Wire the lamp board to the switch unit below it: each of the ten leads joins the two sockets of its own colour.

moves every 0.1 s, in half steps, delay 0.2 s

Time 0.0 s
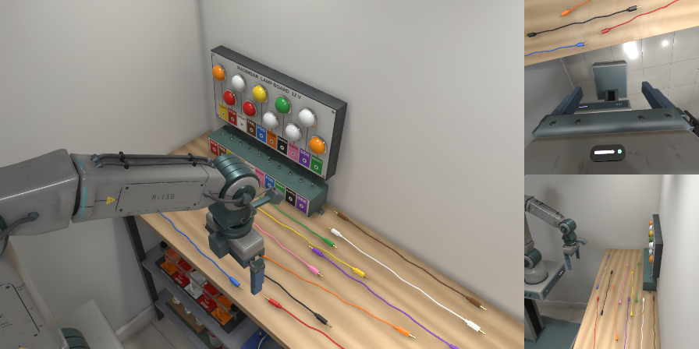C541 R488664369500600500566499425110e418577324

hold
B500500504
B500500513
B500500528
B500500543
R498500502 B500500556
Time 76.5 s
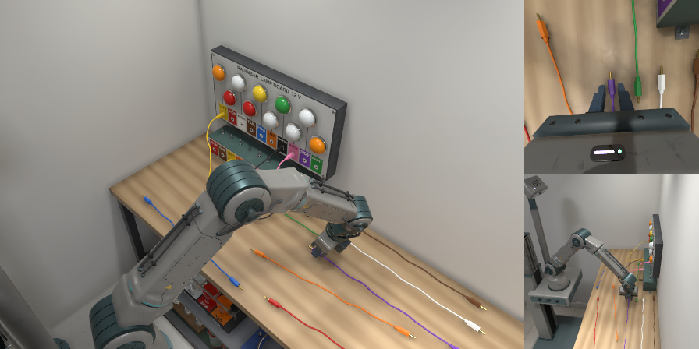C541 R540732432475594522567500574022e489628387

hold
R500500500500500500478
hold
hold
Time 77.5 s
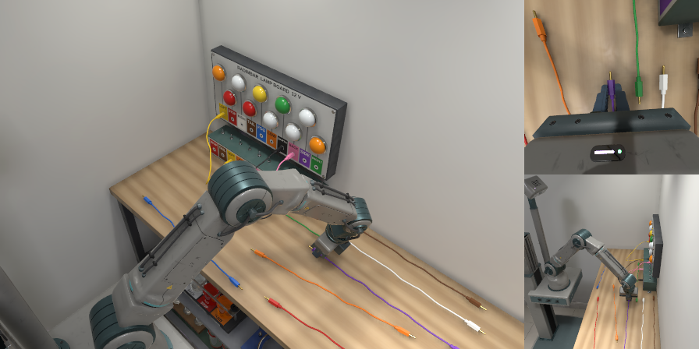C541 R540734432475594522567500574012e489629387

R429430555500502500500
R417440564500516500500
R419448565500534500500
R429458557500550500500
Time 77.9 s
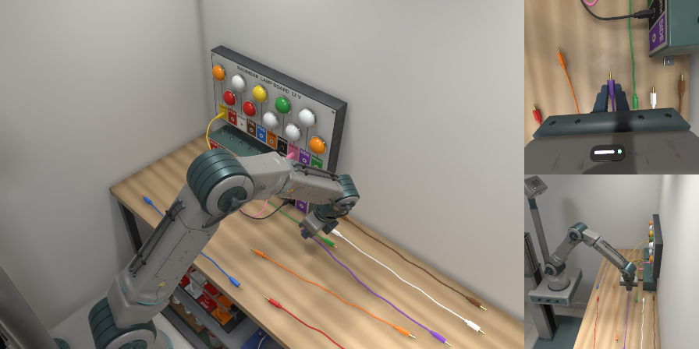C541 R530720441476594523568500573012e481622387

R441464549500558500500
R453466539500562500500
R458464532500562500500
R466458526500562500500
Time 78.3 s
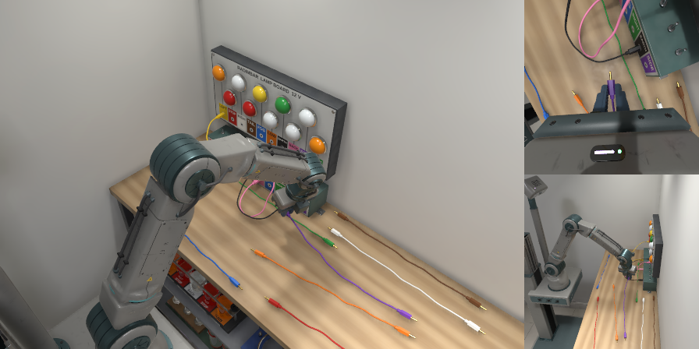C541 R516711452486594530589499546012e466613387

R472452519500562500500
R481446510500562500500
R491442502500562500500
R507438495500562500500
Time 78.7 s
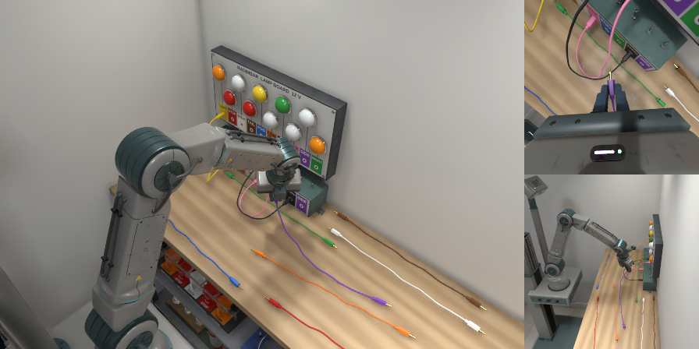C541 R510704457498594533600499509012e454608384

R522438492500562500500
R539450500500560500500
R552468515500556500500
R558502535500550500500
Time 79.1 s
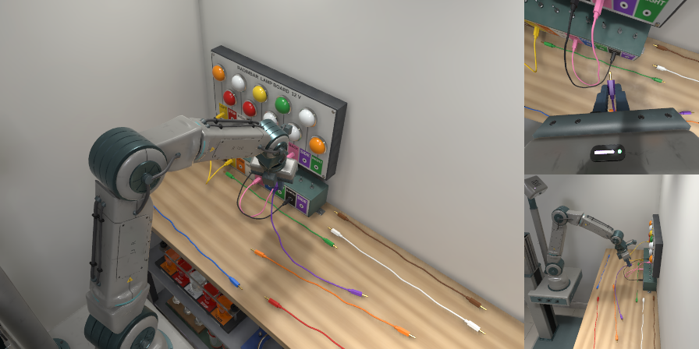C541 R512690456514594531592499462012e446605379

R556536545500542500500e524530572
R538574535500524500500
R517600518
R502616500
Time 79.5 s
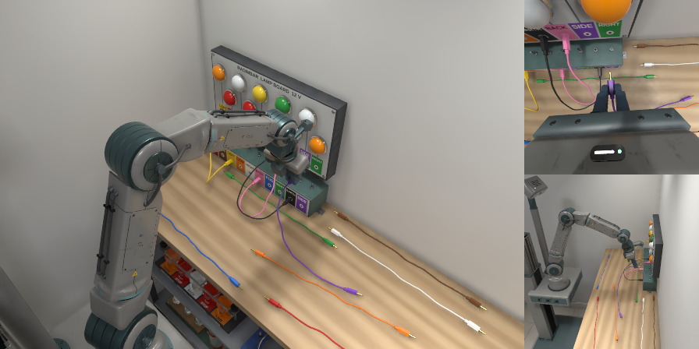C541 R521691461522594525577499436012e448608388

R496618497
R498606498500502500500
R500586498
R500558500
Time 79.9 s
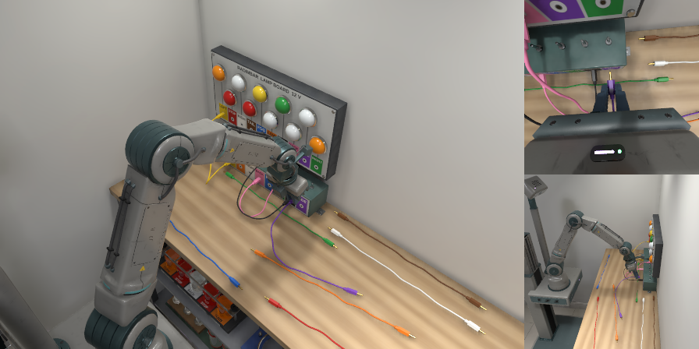C541 R523712463523594524575499434012e454613397

R500538500
R500518500
hold
hold
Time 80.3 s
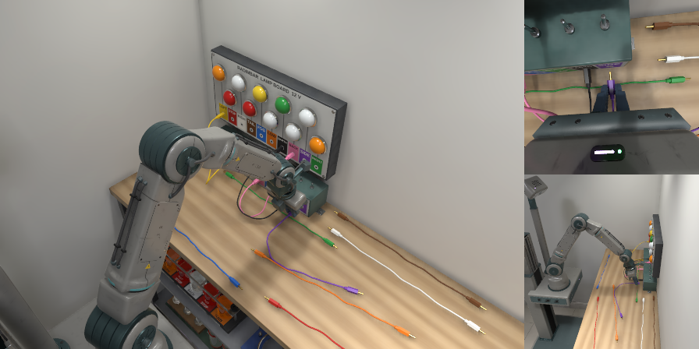C541 R523726463524594524574499433012e458617402

hold
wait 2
R502498500
hold
hold
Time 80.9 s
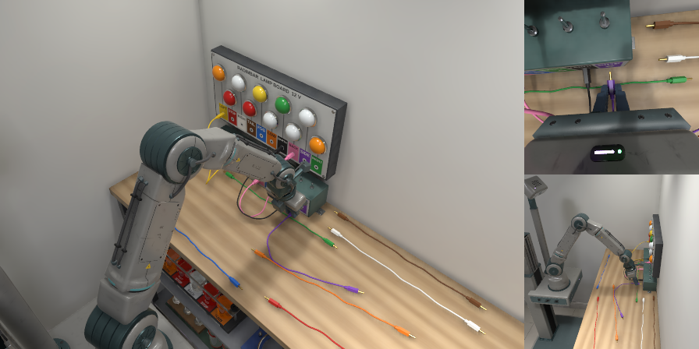C541 R523727463524594524574499433012e458618402

hold
R502500502
R505500505
R507500508
R509500508
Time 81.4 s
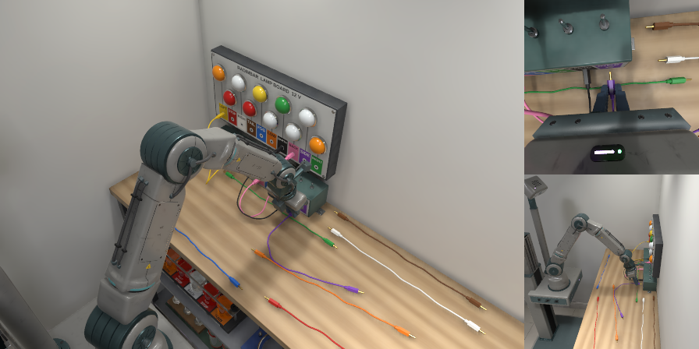C541 R524727464524594524574499433012e458618403

R509502508
R509500508
R508500510
R508498510
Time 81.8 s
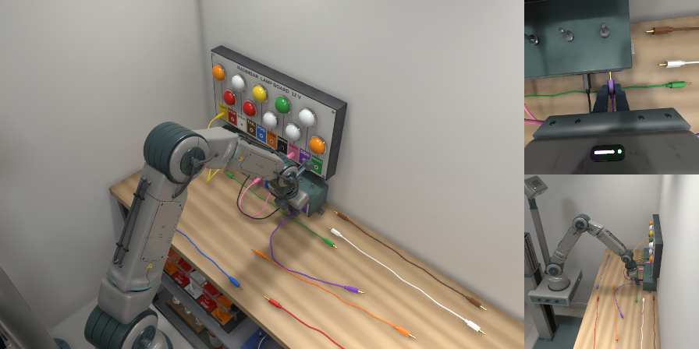C541 R525727465523594524574499433012e459619404

R508498510502500498500
R510498510503498496500
R510498510
R512496513505500495500
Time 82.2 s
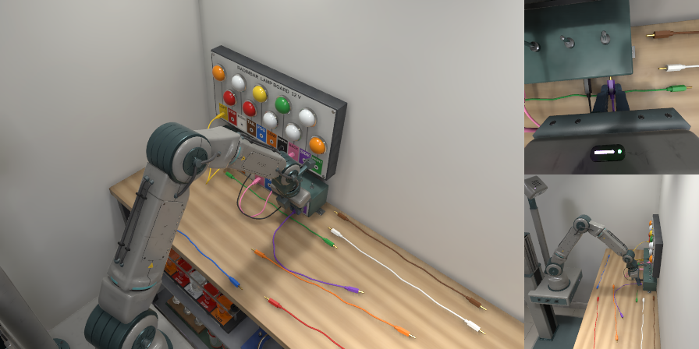C541 R527727467523594524574499433012e460620405

R513496515
R515494517508500493500
R515494517508500493500
R517494518
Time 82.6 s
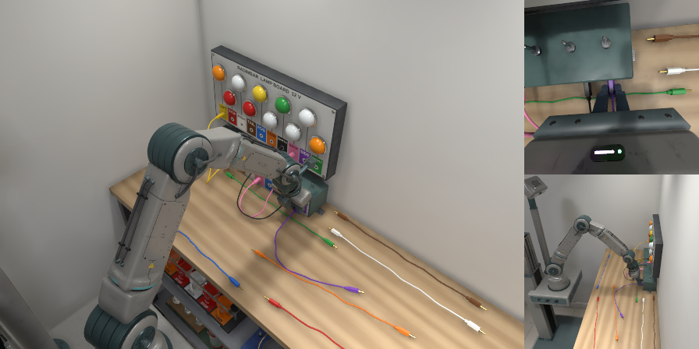C541 R528727468524594525574498433012e460620405

R517494518508500493500
R515494515
R512494513505500495500
R510494510
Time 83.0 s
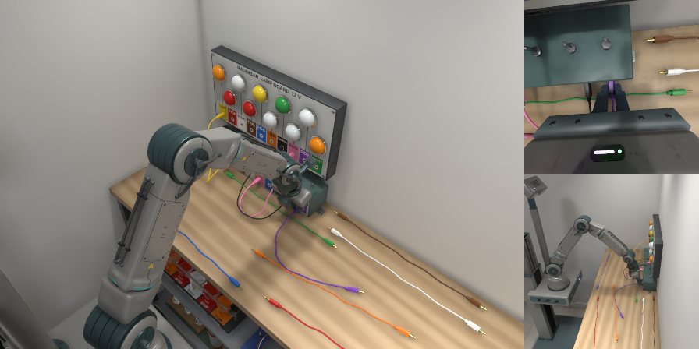C541 R528727468525594525574498433012e461621406

R507496508503500496500
R505496503502500498500
R504496501502500500500
R500498498500500502500
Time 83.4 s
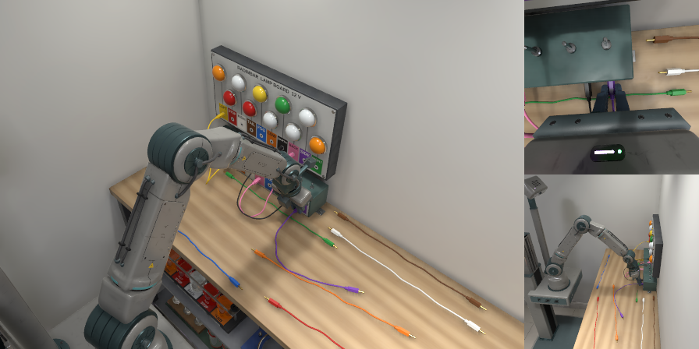C541 R528727468525594525574498433012e461621405

hold
R500498498
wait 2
R500498498498500500515
hold
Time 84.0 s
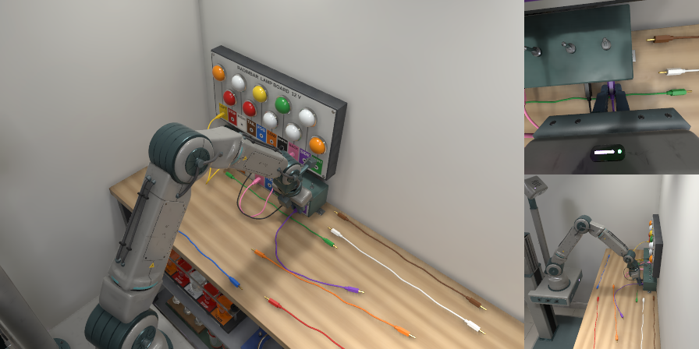C541 R528727468524594525575499433012e461620405

R498498498500500500500
R498500500
R496490489
R494472472500502500500
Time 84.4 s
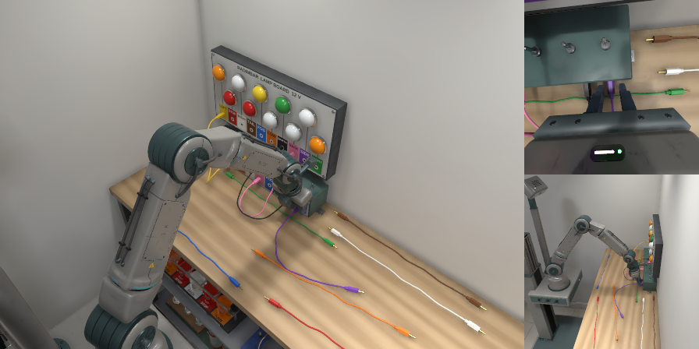C541 R528727468524594524574498433027e461620405

R504456442500512498500
R524456415503528496500
R544468399506542493500
R557480395508550491500
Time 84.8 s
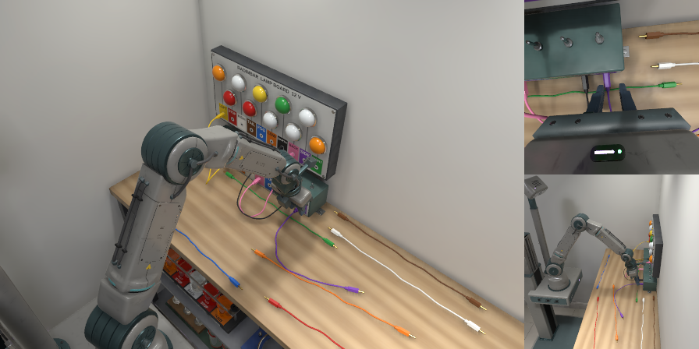C541 R527722462525594524572498431027e458617401

R558486400507554487500
R559492406507556485500
R555496412505556485500
R555498412503556484500
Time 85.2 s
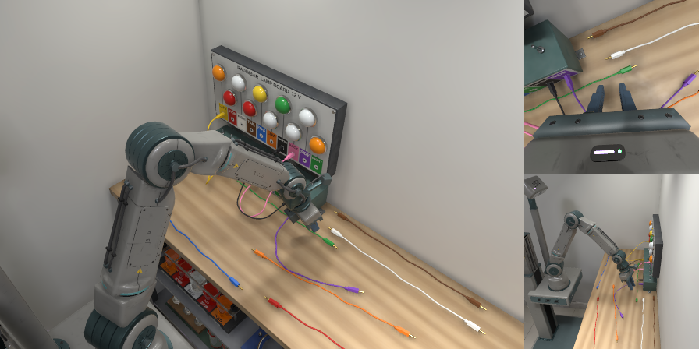C541 R537717441537591518546499411027e454612394

R556500410501556484500
R559504406499558485500
R559516404499554487500
R555528412498544489500
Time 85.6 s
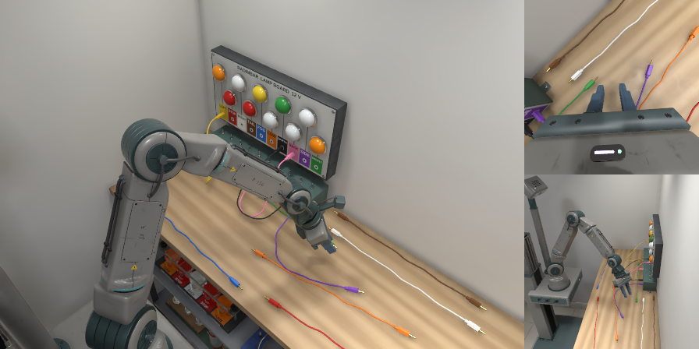C541 R548716423551586504509499400027e450614399

R542538429499530494500
R528544455498518498500
R513538478500508500495
R503522495
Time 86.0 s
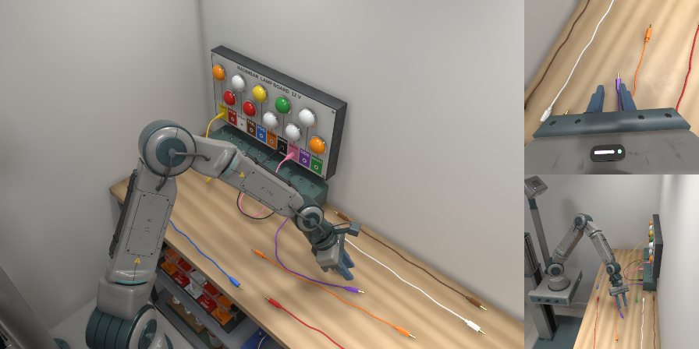C541 R558721406556582486478499402027e454621409

hold
hold
hold
hold
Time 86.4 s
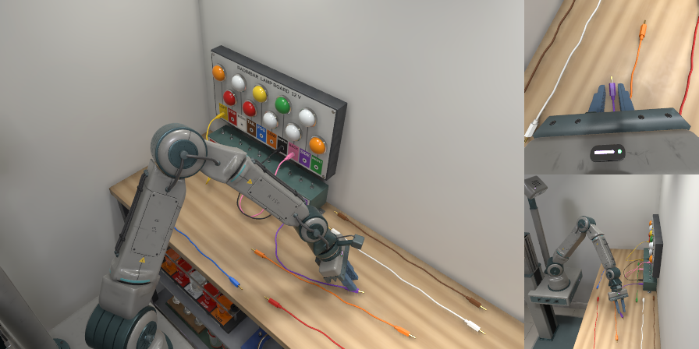C541 R560726403555582484475499403022e458623411

R500508500
R502518500
R502526498
R502528498
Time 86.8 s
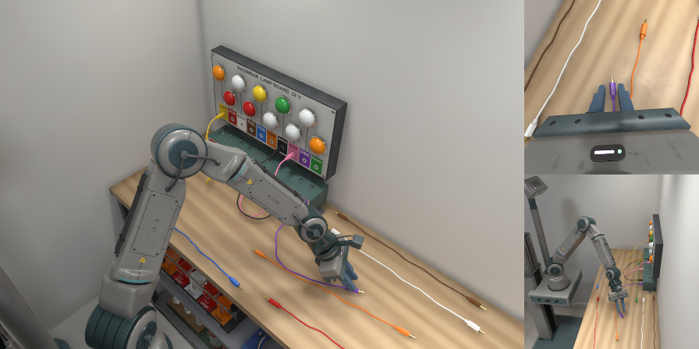C541 R560726403555582485475499403022e458624411

R498522498
R498514500
hold
hold
